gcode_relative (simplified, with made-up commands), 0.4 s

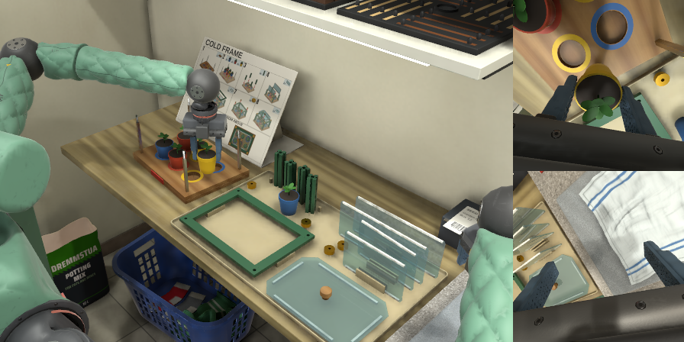R 679 -558 247, 31 14 -94, -27 -94 -23, 110. L 693 270 105, 0 0 -100, 69 -72 0, 54. Base. Camera -43 -835 920, 53 64 -55, 77 -64 0

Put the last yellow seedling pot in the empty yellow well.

T2 G91 G1 X-8.8 Y16.3 Z-2.0 A0.0 B0.0 C16.1 S51.3
